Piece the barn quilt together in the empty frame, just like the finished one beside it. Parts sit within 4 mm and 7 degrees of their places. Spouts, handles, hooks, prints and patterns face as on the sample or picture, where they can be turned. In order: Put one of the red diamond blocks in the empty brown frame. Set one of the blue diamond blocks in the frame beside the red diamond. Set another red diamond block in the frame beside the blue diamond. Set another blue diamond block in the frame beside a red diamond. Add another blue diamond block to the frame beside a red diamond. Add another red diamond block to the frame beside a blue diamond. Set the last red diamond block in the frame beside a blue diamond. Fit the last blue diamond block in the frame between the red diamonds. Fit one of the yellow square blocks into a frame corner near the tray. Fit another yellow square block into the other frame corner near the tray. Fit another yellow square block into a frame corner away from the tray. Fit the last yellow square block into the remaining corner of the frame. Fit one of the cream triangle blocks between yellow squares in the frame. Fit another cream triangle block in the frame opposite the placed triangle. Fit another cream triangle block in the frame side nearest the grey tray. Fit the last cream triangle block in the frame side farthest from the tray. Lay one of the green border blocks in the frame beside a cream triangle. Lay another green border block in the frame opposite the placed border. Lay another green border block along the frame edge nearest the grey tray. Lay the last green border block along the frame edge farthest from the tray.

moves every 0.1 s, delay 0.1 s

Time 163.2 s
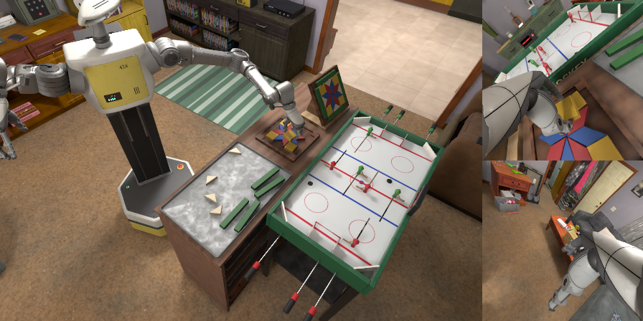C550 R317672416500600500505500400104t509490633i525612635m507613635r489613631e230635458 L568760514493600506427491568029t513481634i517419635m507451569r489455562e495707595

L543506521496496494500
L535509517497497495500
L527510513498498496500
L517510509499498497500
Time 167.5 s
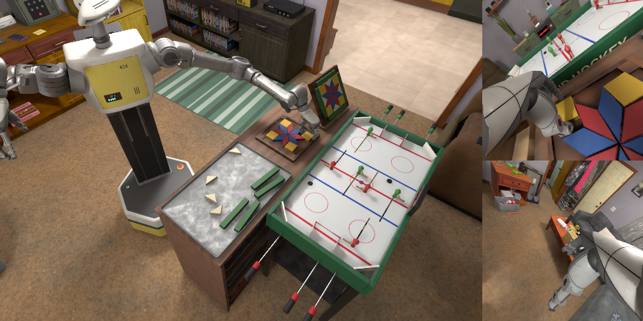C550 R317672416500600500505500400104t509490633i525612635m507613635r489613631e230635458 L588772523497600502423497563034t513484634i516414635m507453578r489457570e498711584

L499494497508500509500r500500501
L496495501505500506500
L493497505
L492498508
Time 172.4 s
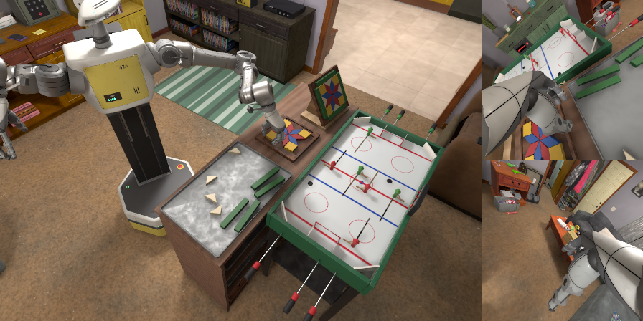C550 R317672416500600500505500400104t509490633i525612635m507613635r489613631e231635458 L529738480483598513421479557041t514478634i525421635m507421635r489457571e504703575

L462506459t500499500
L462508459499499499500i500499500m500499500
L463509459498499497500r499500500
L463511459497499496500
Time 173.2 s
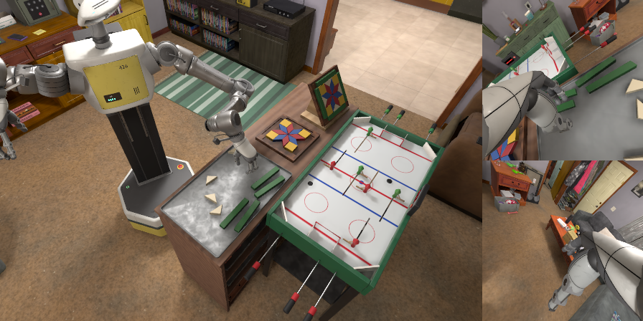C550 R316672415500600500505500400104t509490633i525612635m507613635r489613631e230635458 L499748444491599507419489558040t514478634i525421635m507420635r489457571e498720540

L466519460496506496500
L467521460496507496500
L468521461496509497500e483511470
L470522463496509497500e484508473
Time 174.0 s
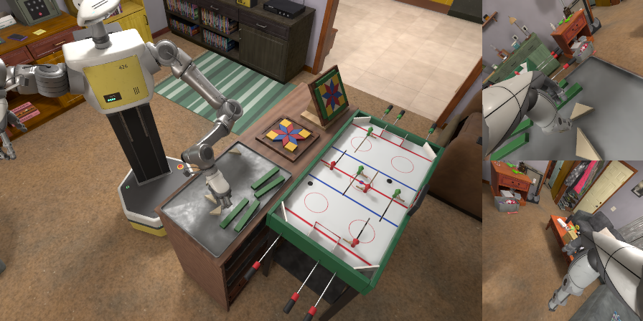C550 R316672415500600500505500400104t509490633i525612635m507613635r489613631e230635458 L476765413501600500433501574040t514478634i525421635m507420635r489457571e484729516

L495510493498503500500
L498506499
L500502501
hold
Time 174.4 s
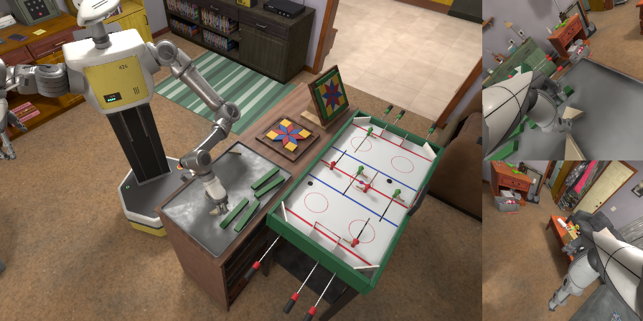C550 R316672416500600500505500400104t509490633i525612635m507613635r489613631e230635458 L474769410501600499435502576040t514478634i525421635m507420635r489457571e483730515

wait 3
L501500502
L502500503
hold
hold
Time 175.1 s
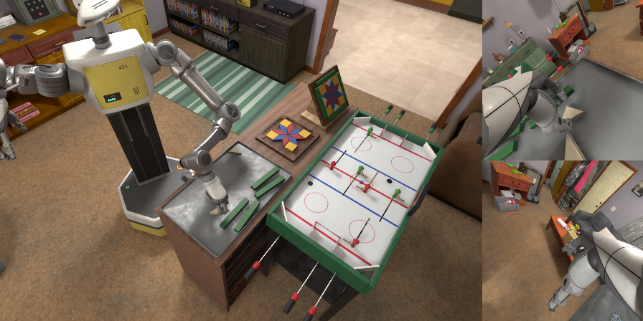C550 R316672415500600500505500400104t509490633i525612635m507613635r489613631e230635458 L475769411501600498435502576040t514478634i525421635m507420635r489457571e483730516

hold
L500503501
L500508501
L500511501
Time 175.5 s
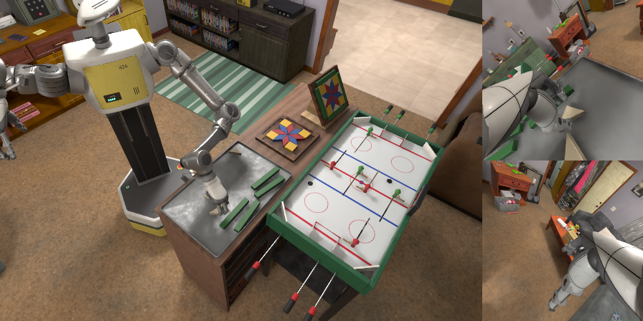C550 R316672415500600500505500400104t509490633i525612635m507613635r489613631e230635458 L475770411501600499435502576040t514478634i525421635m507420635r489457571e483731516

L500511501
L500509501
L500507502
hold
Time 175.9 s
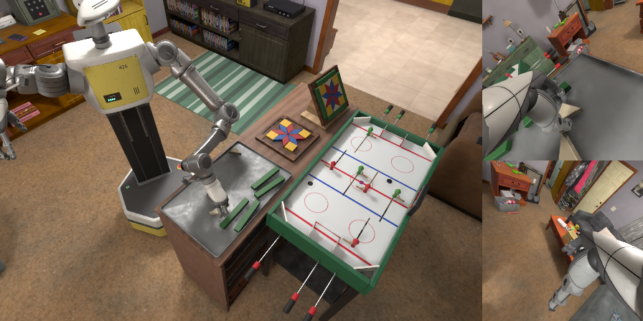C550 R316672415500600500505500400104t509490633i525612635m507613635r489613631e230635458 L474775411501600499435502576040t514478634i525421635m507420635r489457571e482733517

L501500501
hold
hold
Lt500498500i500502500m500501500
Lt501495500i500505500m500505500
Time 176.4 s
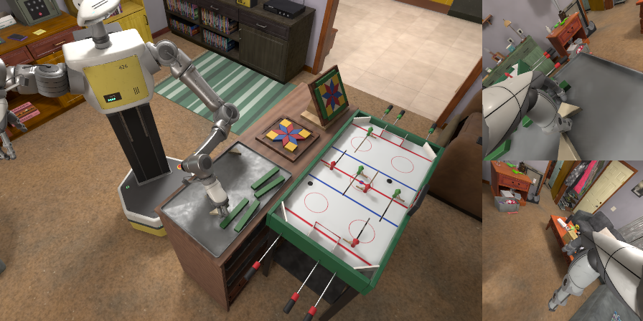C550 R316672415500600500505500400104t509490633i525612635m507613635r489613631e230635458 L475775411501600499435502576040t514477634i525421635m507421635r489457571e482733517

Lt501492500i500508500m500508500
Lt502490500i500510500m500510500
Lt501496500i500505500m500505500
Lt500501500i500501500m500501500
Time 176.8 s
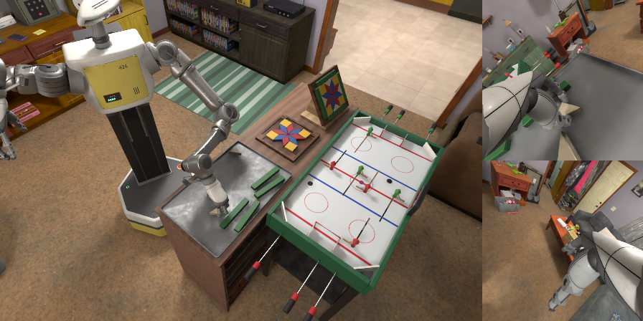C550 R316672415500600500505500400104t509490633i525612635m507613635r489613631e230635458 L475775411501600498435502576025t515471635i526429636m507429636r489457571e482733517

L500500501t500496499i500502499m500501499r500500499
Lt501492498i499503499m500503499r500500497
Lt501492498
Lt501492498i499504499r500500497
Lt500493499m500503499r500500497
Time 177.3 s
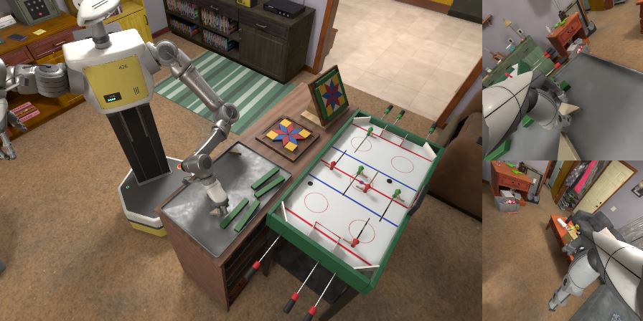C550 R316672415500600500505500400104t509490633i525612635m507613635r489613631e230635458 L475775410501600498435502576024t515470634i525429635m507429635r489457568e481733517

Lt500493499r500500497
Lt500493499r500499497
L500498502
L501490503500499500500t500493498r500499498
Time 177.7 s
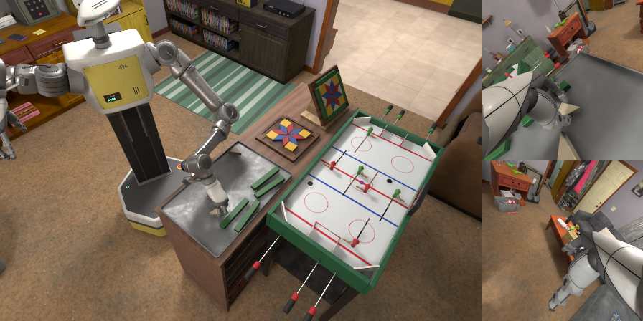C550 R316672415500600500505500400104t509490633i525612635m507613635r489613631e230635458 L475775411501600498435502576024t515470634i525430635m507429635r489456565e482733517

L502481505501498501500e506492497
L506474512503495502500t500493498i500504499r500499498e510489499
L511471522504492504500e511489503
L517473533506490506500e514491513
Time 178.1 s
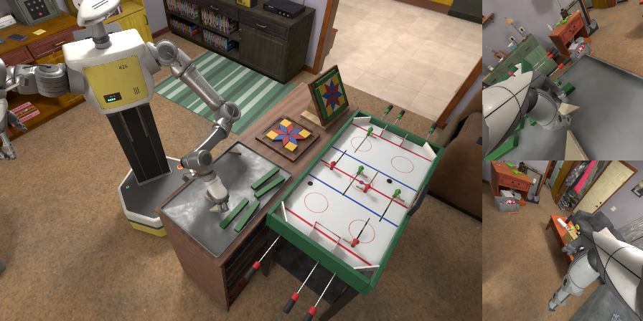C550 R316672415500600500505500400104t509490633i525612635m507613635r489613631e230635458 L476767414499600501431499572024t515470634i526430635m507429635r489455562e485729518

L521477542506490506500e516492522
L525482548506493506500
L526485550506495505500
L527488551505497505500
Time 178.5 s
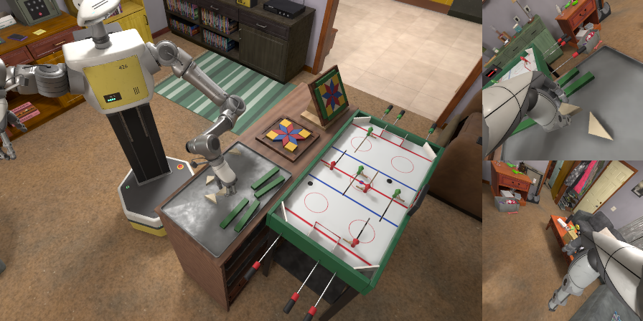C550 R316672415500600500505500400104t509490633i525612635m507613635r489613631e230635458 L484758432490599507424488563024t515470634i526430635m507429635r489455562e492726530

L527489550504499504500
L526490550504500504500
L526490550504500504500e515482546
L526490550503500503500
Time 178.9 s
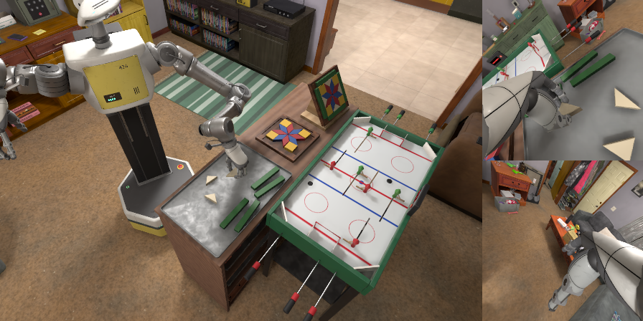C550 R316672416500600500505500400104t509490633i525612635m507613635r489613631e230635458 L495754452484598512423480561024t515470634i526430635m507429635r489455562e498721550

L526490551503501503500
L526491551502502502500
L527491550502503501500
L526491549501503501500
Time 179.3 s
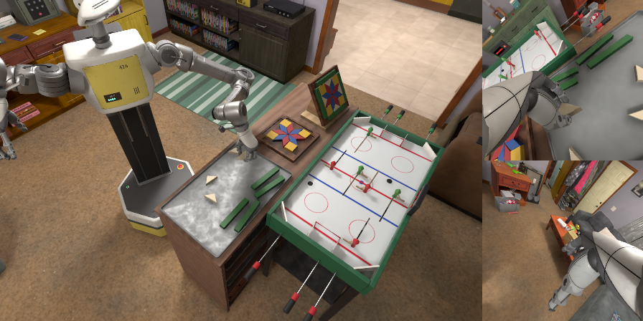C550 R317672416500600500505500400104t509490633i525612635m507613635r489613631e230635458 L505750474481597515425476562024t515470634i526430635m507429635r489455562e501712572

L526491549501503500500
L527493549500504499500
L528495549499505498500
L528498548498505497500
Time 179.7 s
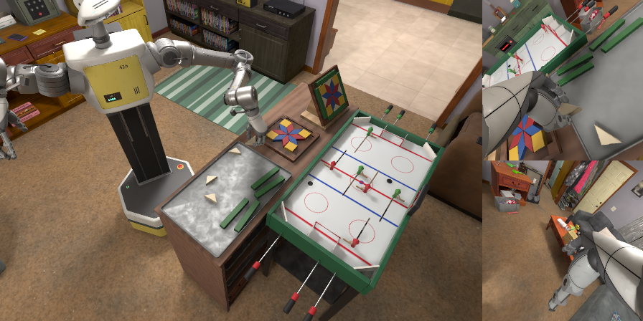C550 R317672416500600500505500400104t509490633i525612635m507613635r489613631e230635458 L517747494482597516429476566024t515470634i526430635m507429635r489455562e498700594

L528502548496505496500
L528507548495504495500
L528511548495502494500
L528516547495499494500
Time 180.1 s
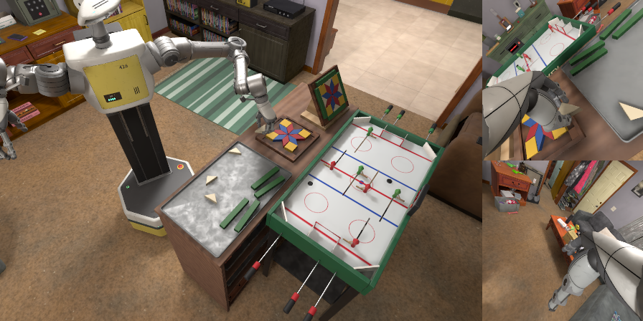C550 R317672416500600500505500400104t509490633i525612635m507613635r489613631e230635458 L529749514489599511432484572024t515470634i526430635m507429635r489455562e487699613

L526520545494497494500
L522523543495496494500
L519524540496494494500
L515522533496494495500
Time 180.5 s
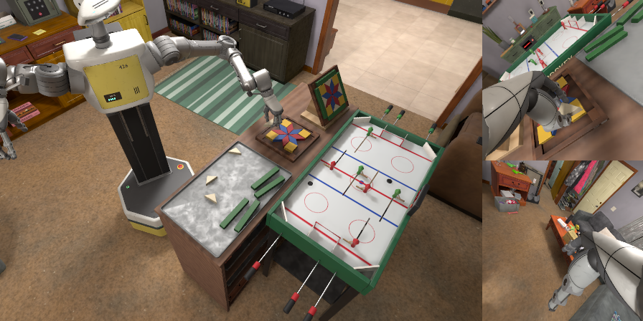C550 R317672416500600500505500400104t509490633i525612635m507613635r489613631e231635458 L540757532497600503429496570024t515470634i526430635m507429635r489455562e473706623

L511520524497495496500
L506516515
L503512508499498499500
L501506503
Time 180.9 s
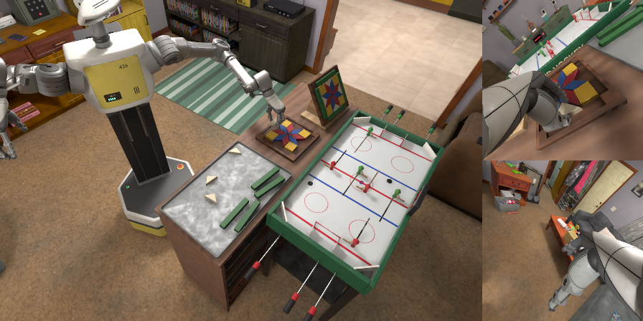C550 R317672416500600500505500400104t509490633i525612635m507613635r489613631e231635457 L545765541501600499424501566024t515470634i526430635m507429635r489455562e468711625

L499502502500499499500
L499499501
hold
hold
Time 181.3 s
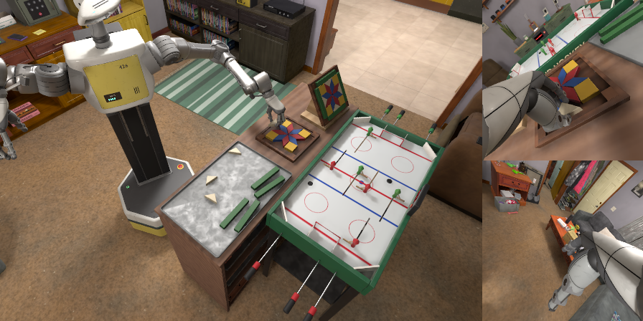C550 R317672416500600500505500400104t509490633i525612635m507613635r489613631e231635457 L545766542502600499424502565024t515470634i526430635m507429635r489455562e467712625

hold
L498499500
hold
L498499500
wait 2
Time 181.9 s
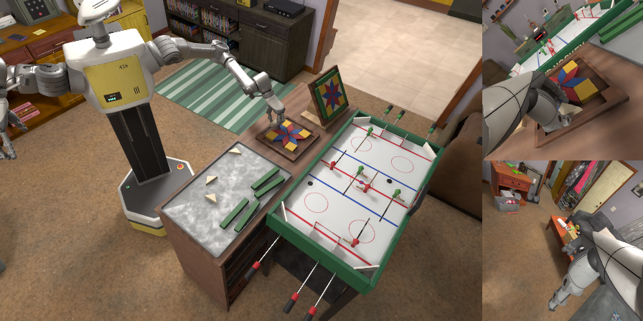C550 R317672416500600500505500400104t509490633i525612635m507613635r489613631e231635458 L545767542502600499424502565024t515470634i526430635m507429635r489455562e467712625

hold
L499502501
L499506501
L499510501
L500510500
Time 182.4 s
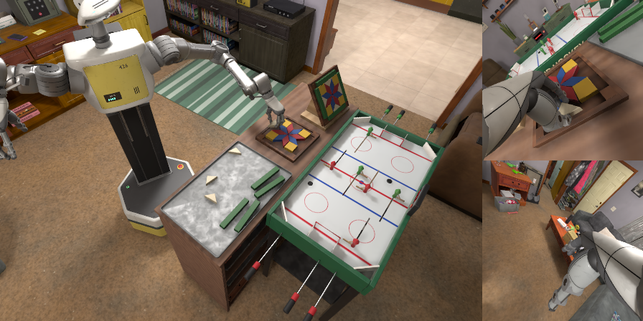C550 R317672416500600500505500400104t509490633i525612635m507613635r489613631e231635458 L545769542502600499424502565024t515470634i526430635m507429635r489455562e466714625

L500508500
L499506500
hold
hold
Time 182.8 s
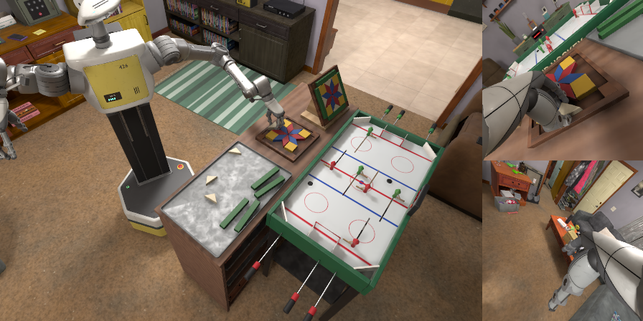C550 R317672416500600500505500400104t509490633i525612635m507613635r489613631e231635458 L545772541502600499424502565024t515470634i526430635m507429635r489455562e466715624

Lt499505500i500501500m500498500
Li500501500
Lt499506500i500501500
Lt499507501i500499500m499498500
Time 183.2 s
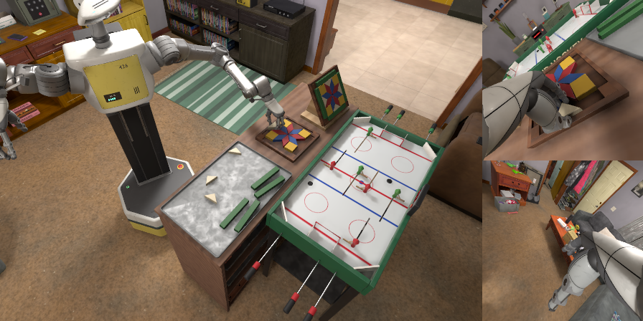C550 R317672416500600500505500400104t509490633i525612635m507613635r489613631e231635458 L545772541502600499424502565029t515474634i526430635m507427635r489455562e466715624

Lt499507500i500499500
Lm500498500
Lt500500499
Lt500498500m501498500
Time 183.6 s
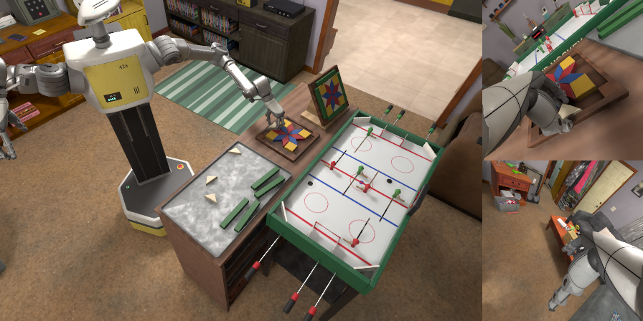C550 R317672416500600500505500400104t509490633i525612635m507613635r489613631e231635458 L545772542502600499424502565036t514479634i526429635m507425635r489455562e466715624

Lm500498500
Lm500498500
Lt500499500m500498500
Lm500498500
Lm500497500
Lt501497500i500494500m500501500r500502508
Lr500502509
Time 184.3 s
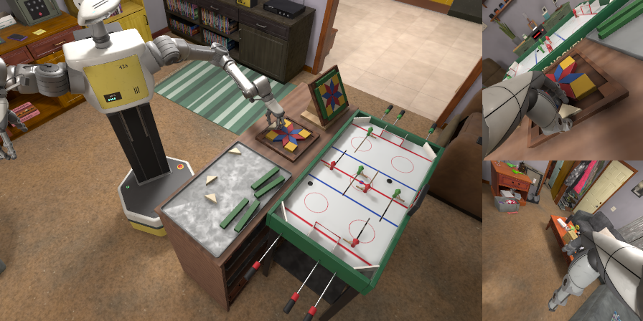C550 R317672416500600500505500400104t509490633i525612635m507613635r489613631e231635457 L545772542502600499424502565036t514478634i526429635m507422635r489455562e466715624

hold
L498497502496499496500
L497494503492499492500
L496494503490500489500
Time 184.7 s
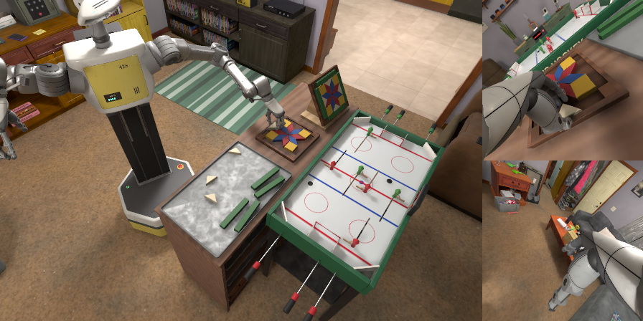C550 R317672415500600500505500400104t509490633i525612635m507613635r489613631e231635457 L545772542505600495423507564035t514475634i526424635m507424635r489457571e461718625

L496495502490500488500
L500498499493500492500
L505500495
L509500492500500499500
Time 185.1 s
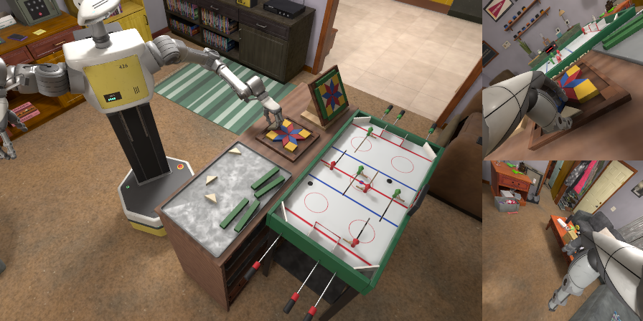C550 R316672416500600500505500400104t509490633i525612635m507613635r489613631e231635458 L545770541518597484426524562035t514475634i526424635m507424635r489456571e454725625

L509500491
L508500492
L506500495
L504500497
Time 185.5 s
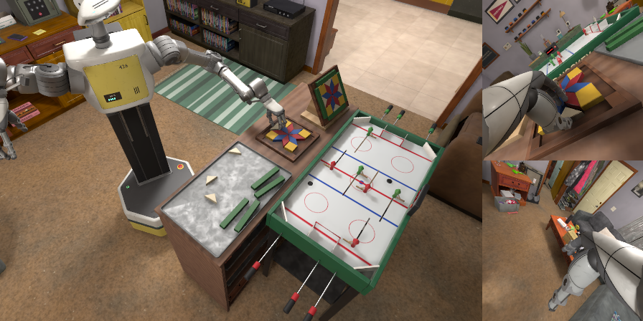C550 R317672416500600500505500400104t509490633i525612635m507613635r489613631e231635457 L549770538519597484426524562035t514475634i526424635m507424635r489456571e458726622

hold
L501500500
Lt500499500
hold
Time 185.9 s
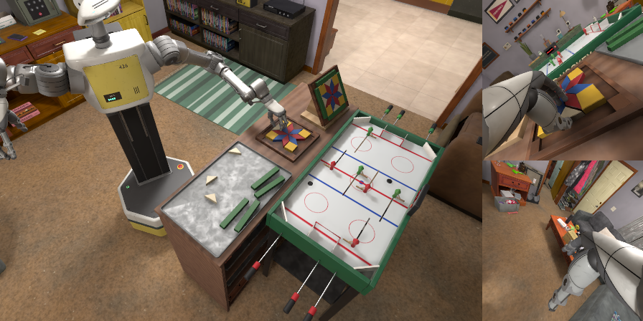C550 R316672416500600500505500400104t509490633i525612635m507613635r489613631e231635458 L550770537519597484426524562035t514475634i526424635m507424635r489456571e458726621

hold
L499498501t499503500i500497500m500497500
L498495501t499507500i500494500m500493500
L497488501500501500500t498512500i500491500m500491500
L495481498500502501500t499508500m500493500
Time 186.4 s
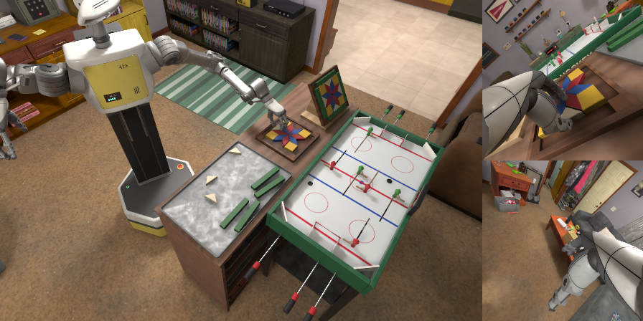C550 R317672416500600500505500400104t509490633i525612635m507613635r489613631e231635458 L549768537519597485426524563048t513482634i526417636m507417635r489456571e459725622

L489474492502504502500
L482470486504506504500
L473471478507507507500
L466476472509506510500t500499500
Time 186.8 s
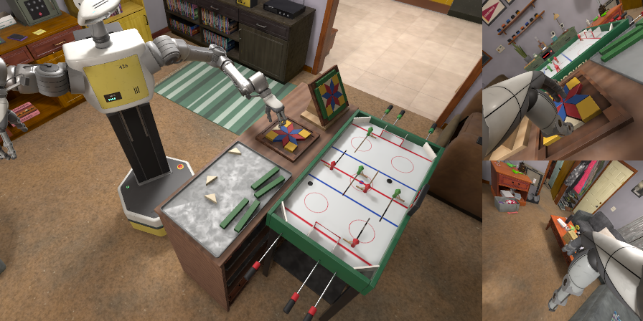C550 R317672416500600500505500400104t509490633i525612635m507613635r489613631e231635457 L542757531512599489430516569055t513486634i526414635m507413635r489456571e465715625

L461486468509503510500
L459496466508501508500
L457505467
L456510470501500502500
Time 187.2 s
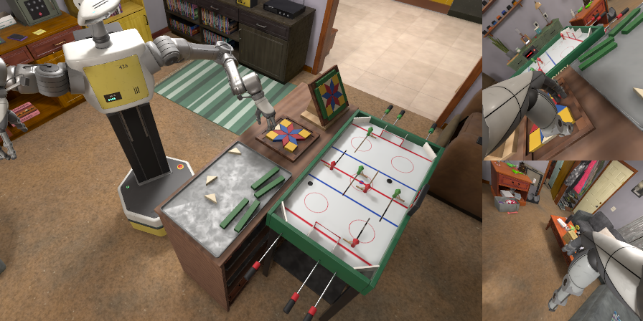C550 R317672415500600500505500400104t509490633i525612635m507613635r489613631e231635457 L525755518501600500430501572055t513485634i526414635m507413635r489456571e474713618

L455513471
L456515472
L459515473
L462515475
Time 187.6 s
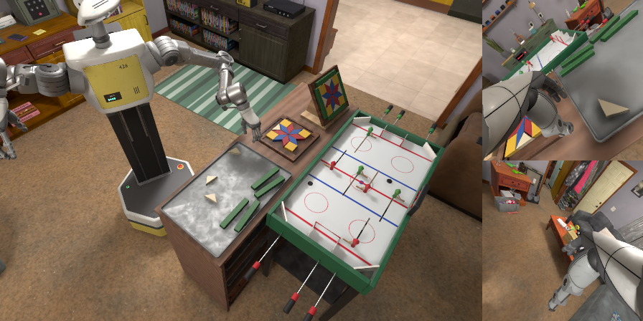C550 R316672416500600500505500400104t509490633i525612635m507613635r489613631e231635458 L507761506501600500430501572055t513485634i526414635m507413635r489456571e473725610

L468514479499501500500
L475513484
L483511490
L490509495
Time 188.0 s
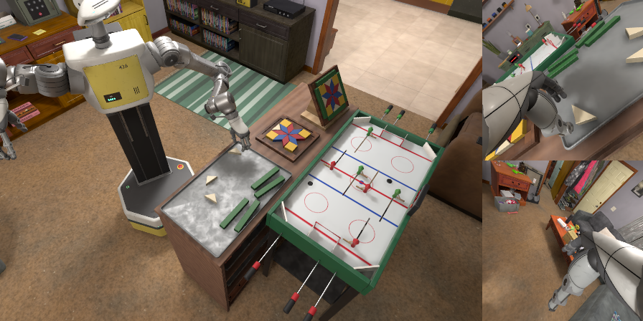C550 R316672416500600500505500400104t509490633i525612635m507613635r489613631e231635458 L496767498501600499431502572055t513485634i526414635m507413635r489456571e470734604

L496506499
L499502500
hold
hold
hold
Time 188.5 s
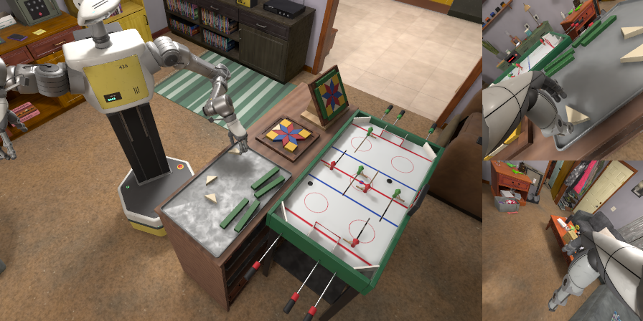C550 R316672416500600500505500400104t509490633i525612635m507613635r489613631e231635458 L495769497501600499431501572055t513485634i526414635m507413635r489456571e469735603

hold
hold
L501500502
hold
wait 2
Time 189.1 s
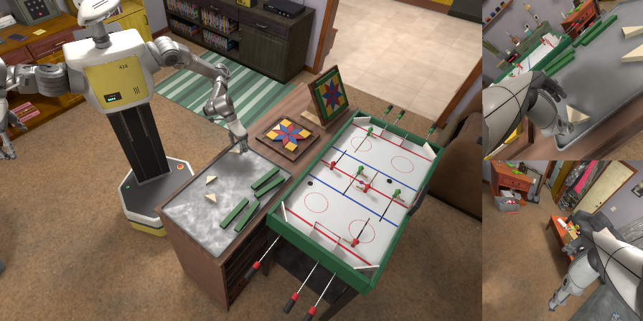C550 R316672416500600500505500400104t509490633i525612635m507613635r489613631e231635458 L495769498501600499431501572055t513485634i526414635m507413635r489456571e469735603

L499503501
L500508500
L500511500
L500511501
L499509501
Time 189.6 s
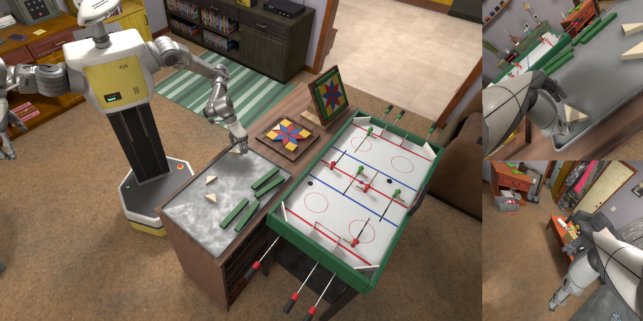C550 R316672416500600500505500400104t509490633i525612635m507613635r489613631e231635458 L496772497501600499431501572055t513485634i526414635m507413635r489456571e467736603

L500507501
L500504501
hold
hold
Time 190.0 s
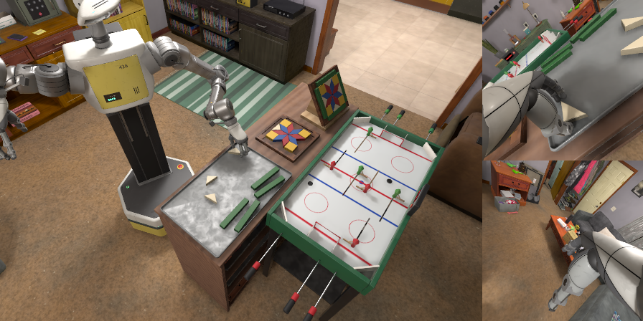C550 R316672416500600500505500400104t509490633i525612635m507613635r489613631e231635458 L496775498501600499431501572055t513485634i526414635m507413635r489456571e466737604

hold
Lt501497500i499504500m500503500
Lt501493500i499507500m500507500
Lt502490500i500510500m500510500
Lt502490500i500505500m500510500
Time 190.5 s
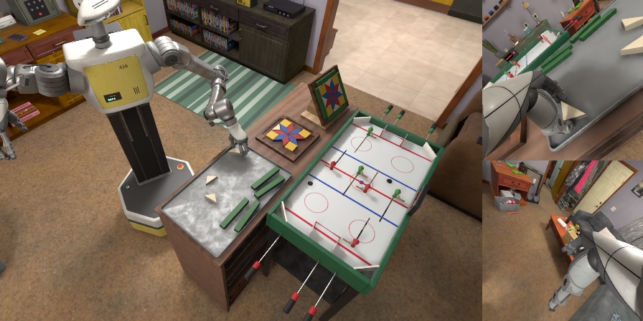C550 R316672416500600500505500400104t509490633i525612635m507613635r489613631e231635458 L496775498501600499431501572041t514478634i525421636m507420635r489456571e466737604

Lt501497500i500505500m500505500
Lt500501500i500502500m500500499
Lt500496499i499505499m500500499r500500499
Lt500494499m500501499r500500497
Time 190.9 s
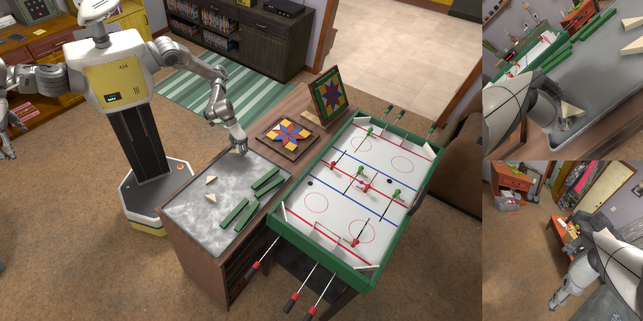C550 R316672416500600500505500400104t509490633i525612635m507613635r489613631e231635458 L496775498501600499431501572036t514477634i526423636m507424635r489456571e466737604

Lt500492499i500505499m500503500
Lt500493499r500500497
Lt500493499r500500497
Lt500493499i499505499m500502500r500500497
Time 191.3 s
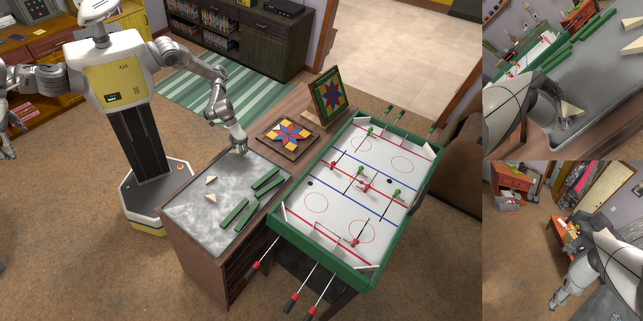C550 R316672416500600500505500400104t509490633i525612635m507613635r489613631e231635458 L496775498501600499431501572033t514475634i526424636m507427635r489456567e466737604

Lt500493499r500499497
L500494501
L502485502
L508477505502498501500t500494498i499506499r500499498
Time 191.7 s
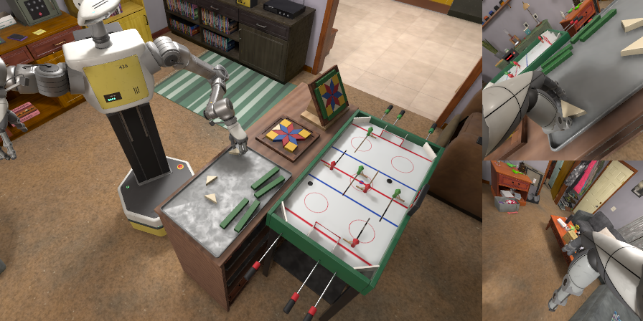C550 R316672416500600500505500400104t509490633i525612635m507613635r489613631e231635458 L496772498501600499431502572033t514475634i526424636m507427635r489455564e467736604

L518473509503497503500
L530473512504494504500
L542476515506489506500
L549482514506485507500
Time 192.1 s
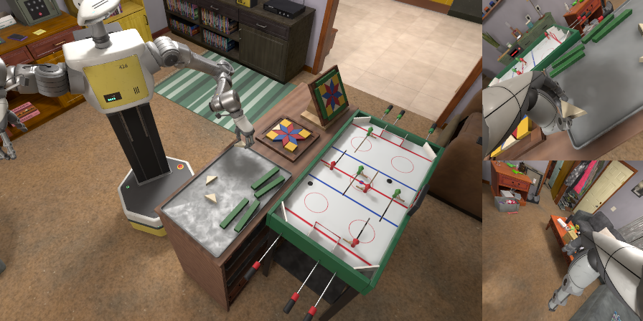C550 R316672416500600500505500400104t509490633i525612635m507613635r489613631e231635458 L507762503494600504424493565032t514475633i526425636m506427635r489455562e477728603

L552487512505483506500t500494499
L552492509504482505500e520488484
L550495507503481504500
L547496505502481502500t500495500
